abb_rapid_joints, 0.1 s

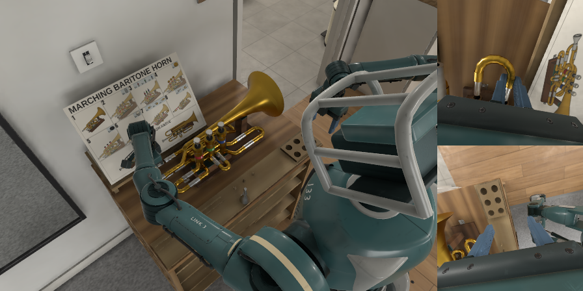R joints 123 78 -120 132 -84 88 -38, 320 -304 214, -1 -1 -100, -100 -1 1, 66. L joints 83 15 -100 38 -85 76 -66, 629 198 82, 0 0 -100, 100 2 0, 15. Torso joints 354. Base. Camera -20 396 1037, 48 -37 -80, -64 -77 -3
T_ROB_R: MoveAbsJ [122.7,77.9,-120.5,132.4,-83.8,87.5,-37.9], vmax, fine, tool0;
T_ROB_R: g_MoveTo 65.8;
T_ROB_L: MoveAbsJ [82.5,15.4,-100.4,38.0,-84.9,76.5,-66.3], vmax, fine, tool0;
T_ROB_L: g_MoveTo 14.9;
Set_torso [353.7];
Set_base [0.0,0.0,0.0];

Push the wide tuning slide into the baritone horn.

T_ROB_L: MoveAbsJ [82.4,13.8,-100.2,36.0,-84.6,77.2,-66.9], vmax, fine, tool0;
T_ROB_L: g_MoveTo 5.2;
Set_base [-0.1,0.1,0.0];
